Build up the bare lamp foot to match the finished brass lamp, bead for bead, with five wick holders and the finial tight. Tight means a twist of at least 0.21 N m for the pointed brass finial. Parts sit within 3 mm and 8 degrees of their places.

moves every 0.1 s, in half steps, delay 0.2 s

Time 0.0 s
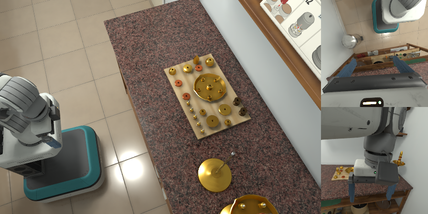C564 R410687323500600500476500597110e330648364

hold
R500498500
R500492500e500492500
R500482500e500482500
R500474500e500472500
R500466500e500464500
R500458500e500458500
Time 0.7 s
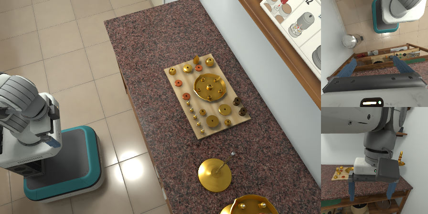C564 R410685323501600500476500597110e330646364

R500450500e501456499
R500446500e501456499
R500448500e501456499
R500454500e500456500
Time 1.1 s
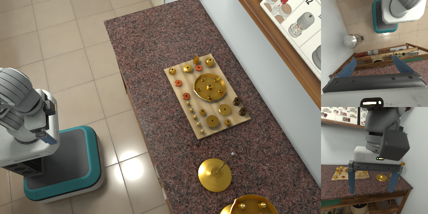C564 R410677323501600500476500597110e330638364

R500458500e500456500
R500458500e500456500
R500454500e500456500
R500456500e500456500
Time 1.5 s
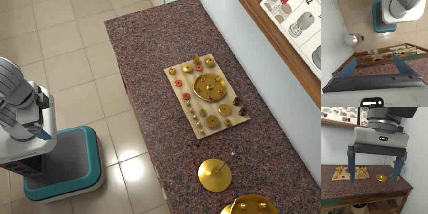C564 R410667323501600500476500597110e330629364

R500456500e500456500
R500458500e500456500
R500454500e500456500
R500456500e500456500
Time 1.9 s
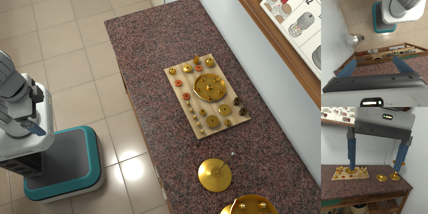C564 R410658323500600500476500597110e330620364

R500454500e500456500
R500458500e500456500
R500456500e500456500
R500458500e500456500
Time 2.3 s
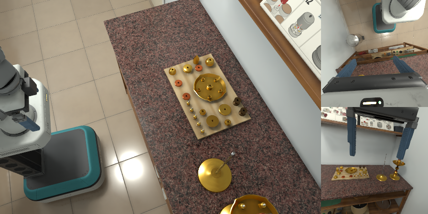C564 R410650323501600500476500597110e330611364

R500454500e500456500
R500458500e500456500
R500458500e500456500
R500458500e500456500
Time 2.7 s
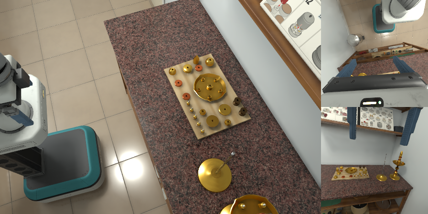C564 R410640323500600500476500597110e330602364

R500454500e500456500
R500454500e500456500
R500454500e500456500
R500456500e500456500
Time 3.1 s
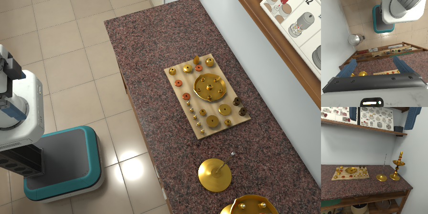C564 R410631323501600500476500597110e330593364

R500458500e500456500
R500458500e500456500
R500460500e499456501
R500466500e499456501
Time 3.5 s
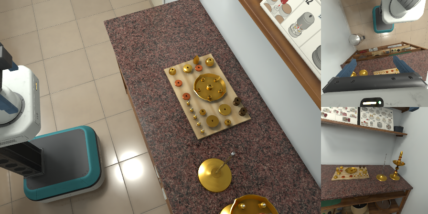C564 R410622323500600500476500597110e330584364

R500476500e499466501
R500486500e499480501
R500494500
hold
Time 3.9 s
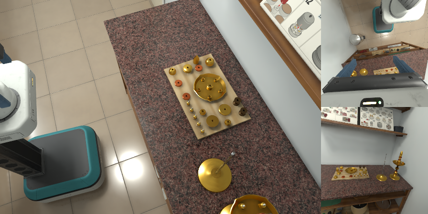C564 R410615323500600500476500597110e330575364

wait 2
B501500499
B503500492
B506500483
B507500479
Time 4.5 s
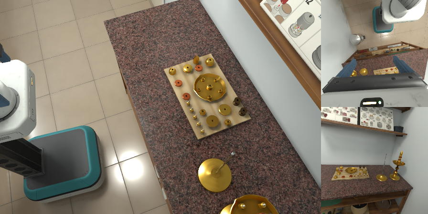C564 R410614323501600500476500597110e330575364

B505500483
B508500487
B515500488
B525500486
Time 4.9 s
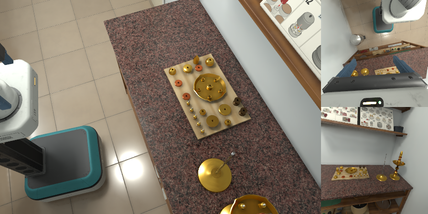C564 R412614321500600500478500598110e332575365

B533500483
B541500479
B546499475
B550499472
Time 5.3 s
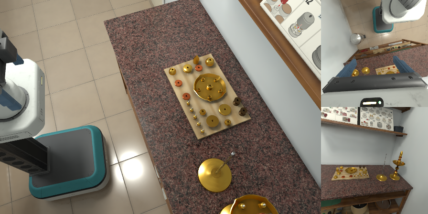C564 R420614321501600500480500598110e342575366

R503500497 B552499471
B553498471
B551498470
R500500500 B547498472
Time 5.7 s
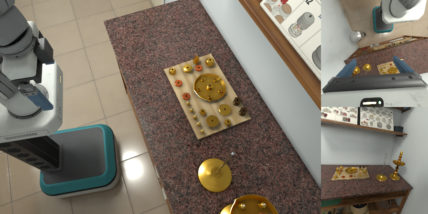C564 R438614321501600500484500599110e361575369

B541497475
B534497479
B525497486
B515496493
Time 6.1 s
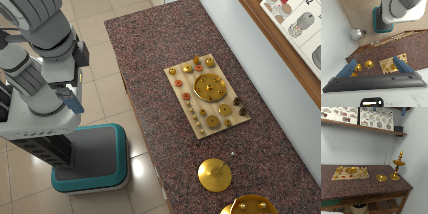C564 R455614319500600500490500600110e381575371

R496498502
hold
hold
hold
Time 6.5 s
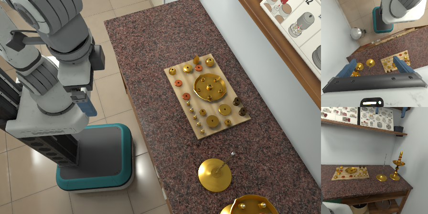C564 R461614317500600500493500600110e388575372

R507514504500492503460 B500500500
R509530511500482506460
R521556519498468511460
R531580529495454514460
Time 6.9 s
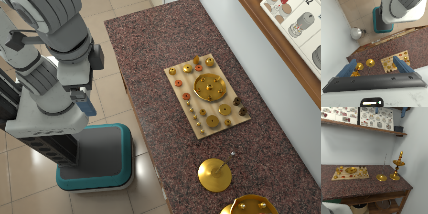C564 R460614317500600500493500600110e388575372

R542602537495440517460
R547616541492432517460
R553622543489430517460
R556620546488430516466
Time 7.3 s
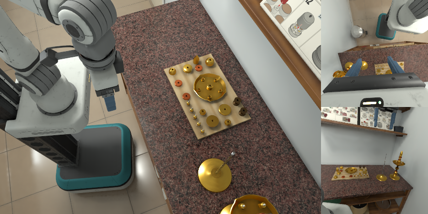C564 R466630323491599496462501592072e391575369

R560618547486432515500
R561618546485432510500
R566618547485432508500
R567616548483432506500
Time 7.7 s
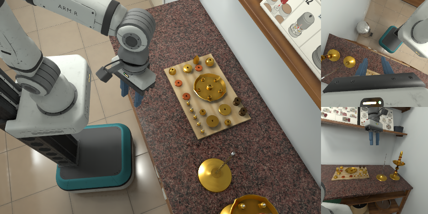C564 R478655332484597480422500563036e401575366

R571614550483434503500
R573612551483436501500
R574612552482436499500
R576612554481436496500
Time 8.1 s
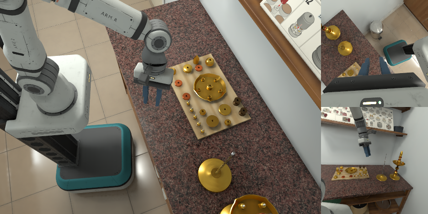C564 R492679341492592463402500520029e417578368

R579610556483436495500
R579608556484438494500
R577606555486440492500
R576604554487440491500
